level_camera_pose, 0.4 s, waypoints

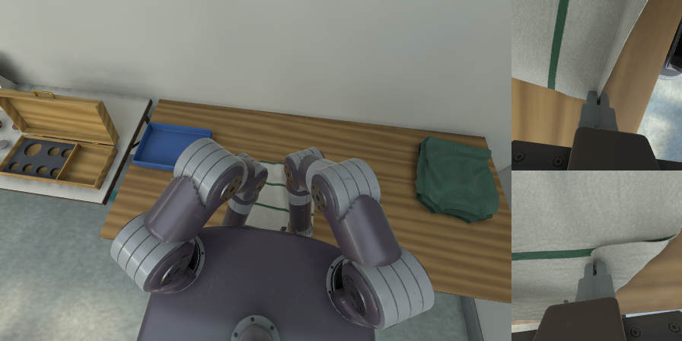R 130 1006 212, -5 100 0, 99 5 -16, 2. L -63 995 216, 8 99 12, -15 13 -98, 2. Base. Head 8 62. Camera 1025, 0 88 47, 100 0 0
R532751303495600500599505484002 L484749304508599512485513402002 B500500500 E500500

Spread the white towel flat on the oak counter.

R533752303495600500599505484005 L484749304508599512485513402000
